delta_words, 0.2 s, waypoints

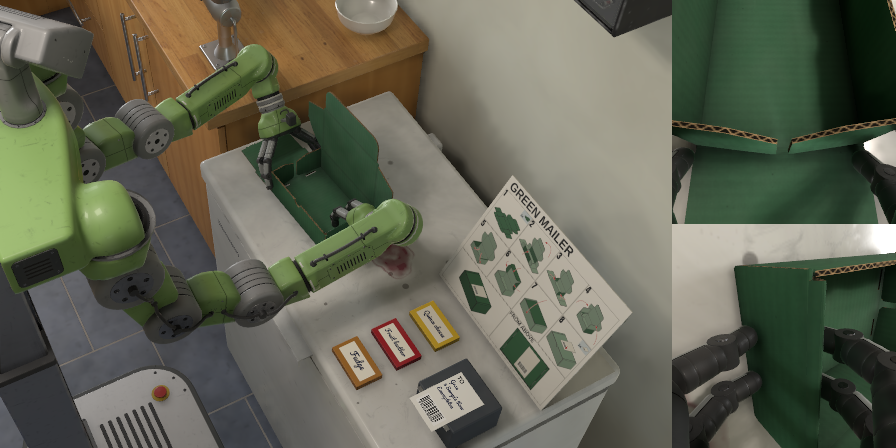R 61 1583 1225, -35 77 53, -43 -63 64, 31, tips 18 -25 147, 18 22 146, -18 22 146, -18 -25 147. L -54 1597 1399, 35 73 -59, -85 -2 -53, 126, tips 18 76 145, 18 -80 143, -18 -73 143, -18 59 145. Base. Camera 1623, 2 79 62, 100 -2 0

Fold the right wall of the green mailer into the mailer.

R left 2 down 6 away 5 tipnear 9 tipright 6 close 2t500501500i500498499m500498500r500500500 L left 2 down 12 near 4 tipaway 1 tipright 1 close 1t500500500i500506503m500501500r500500502 B500500500
